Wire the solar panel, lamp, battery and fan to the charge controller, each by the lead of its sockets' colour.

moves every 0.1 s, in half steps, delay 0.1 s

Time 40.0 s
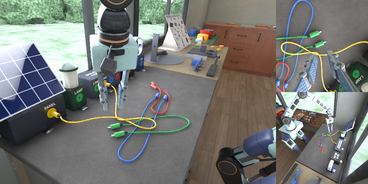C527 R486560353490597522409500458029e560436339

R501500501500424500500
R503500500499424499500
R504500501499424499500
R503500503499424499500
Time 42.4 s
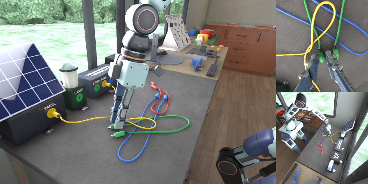C527 R488576354479597489543500410022e557442378

hold
hold
R500500500500500500489
hold
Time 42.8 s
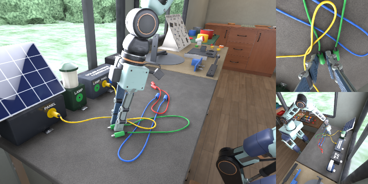C527 R488577354478597489543500410021e557442378

hold
hold
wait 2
R497480506500508500493
R494458511501520499493
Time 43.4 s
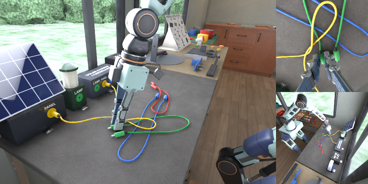C527 R488577354478597489542500409013e557441378

R493438524501536499493
R491430540500548500500
R488442568500556500500
R485466593501560499500
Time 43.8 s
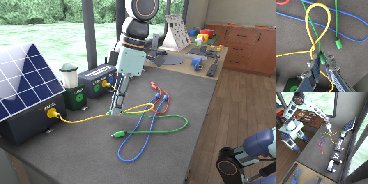C527 R487565359477597495520500402012e562434374

R479488604501560499500
R476504602501558499500
R471520585500550500500
R464532563500542500500
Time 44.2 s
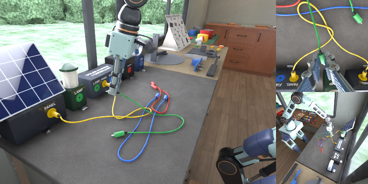C527 R482562382479597506471500404012e561436374

R466532542503530500500
R471526522503520500500
R486514508
hold
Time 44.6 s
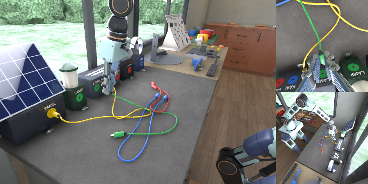C527 R475568390481598511452500412012e554443373

hold
hold
R493502513499502501500
R486502525
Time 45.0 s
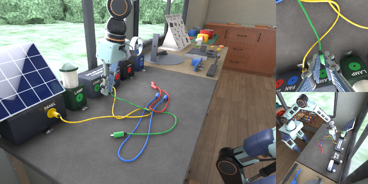C527 R475568390481597511452500412012e554443373

R484500527
R484500518501502501500
R484500513
R484500510501500501500
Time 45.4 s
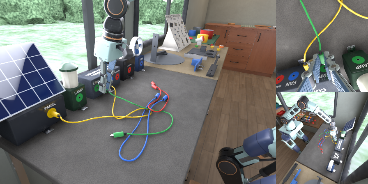C527 R471568395480597511451500413012e553446376

R484498510
R486500508501500501500
R480498511501500504500
R476496512503500506500
